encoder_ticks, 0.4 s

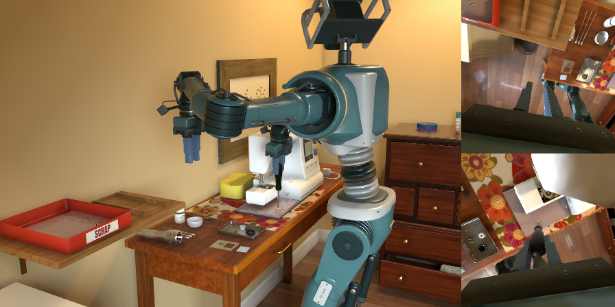R joints 92 41 -113 134 -110 88 -73, 315 -180 952, 12 -24 -96, -21 -96 21, 25. L joints 91 77 -79 123 97 -100 46, 358 328 1095, 1 -1 -100, 1 -100 1, 24. Torso joints 468. Base. Camera -365 1397 1382, 48 -85 -21, -87 -49 -2
3090,2512,761,3572,791,3049,1219,25,3083,2926,1150,3442,3148,915,2575,24,468,0,0,2048

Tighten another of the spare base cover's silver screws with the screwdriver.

3025,2533,818,3573,763,3091,1789,0,3081,2926,1149,3442,3146,917,2575,25,470,0,0,2048
